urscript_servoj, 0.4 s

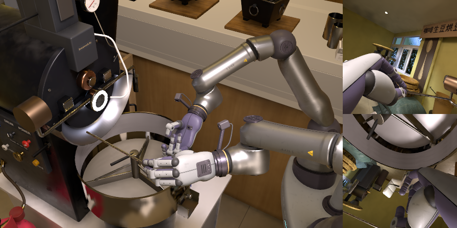R joints -16 31 94 82 39 69, 563 69 578, 44 81 40, 8 41 -91, 7, tips 17 31 113, 25 72 114, 5 36 98, -11 30 88. L joints -25 7 113 57 -56 -12, 565 241 676, 92 -17 -36, -33 -82 -47, 0, tips 17 -46 136, 23 -59 138, 5 -60 138, -12 -54 134. Camera 437 765 1293, 11 -75 -65, -99 -15 1
servoj([-0.2786, 0.5379, 1.6424, 1.4260, 0.6730, 1.2115]) # right
rq_move(239) # right
set_thumb([0.017, 0.031, 0.113]) # right
set_index([0.025, 0.072, 0.114]) # right
set_middle([0.005, 0.036, 0.098]) # right
set_ring([-0.011, 0.030, 0.088]) # right
servoj([-0.4325, 0.1197, 1.9669, 0.9971, -0.9841, -0.2170]) # left
rq_move(255) # left
set_thumb([0.017, -0.046, 0.136]) # left
set_index([0.023, -0.059, 0.138]) # left
set_middle([0.005, -0.060, 0.138]) # left
set_ring([-0.012, -0.054, 0.134]) # left

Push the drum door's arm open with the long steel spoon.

servoj([-0.2791, 0.5386, 1.6411, 1.4246, 0.6732, 1.2132]) # right
set_thumb([0.017, 0.030, 0.113]) # right
set_index([0.025, 0.071, 0.114]) # right
set_middle([0.005, 0.036, 0.099]) # right
servoj([-0.3828, 0.2164, 1.9181, 0.7147, -1.1175, -0.2174]) # left
set_thumb([0.021, -0.079, 0.119]) # left
set_index([0.021, -0.037, 0.127]) # left
set_middle([0.005, -0.047, 0.131]) # left
